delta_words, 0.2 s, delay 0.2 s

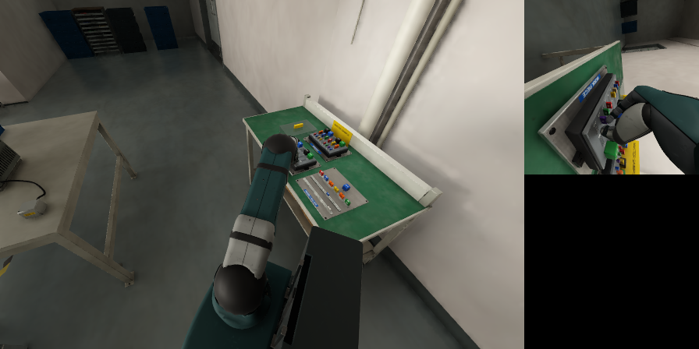R 198 747 845, 59 75 31, -36 -9 93, 1, tips 15 36 124, 15 60 126, 7 44 68. Base. Head -68 46. Camera 1619, 0 72 69, 100 0 0

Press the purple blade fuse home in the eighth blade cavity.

R right 1 down 8 near 2 tipaway 0 close 1t500500500i500498500m500500503 B500500500 E501500
